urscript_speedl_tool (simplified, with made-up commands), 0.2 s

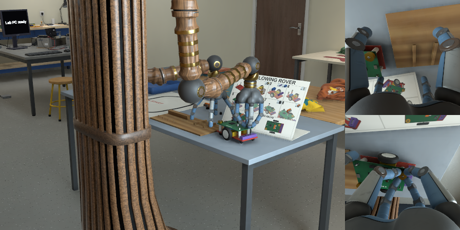R 359 608 2014, 0 100 0, -2 0 -100, 17, tips 0 -18 179, 19 0 179, 0 19 179, -18 0 178. L 204 622 2167, 0 100 0, -98 0 20, 195, tips 0 110 178, 110 0 178, 0 -110 179, -110 0 178. Base. Camera 1467, 0 27 96, 100 1 0

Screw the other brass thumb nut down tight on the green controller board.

right: speedl(in_tool([0.000, 0.000, 0.000, 0.00, -0.01, 1.50]), a=5)
right: rq_move(252)
right: set_thumb([0.000, 0.000, 0.000])
right: set_index([0.000, 0.000, 0.000])
right: set_middle([0.000, 0.000, 0.000])
right: set_ring([0.000, 0.000, 0.000])
left: speedl(in_tool([0.000, 0.000, 0.000, 0.00, 0.00, 0.00]), a=5)
left: rq_move(0)
left: set_thumb([0.000, 0.000, 0.000])
left: set_index([0.000, 0.000, 0.000])
left: set_middle([0.000, 0.000, 0.000])
left: set_ring([0.000, 0.000, 0.000])
set_base([0.000, 0.000, 0.00])
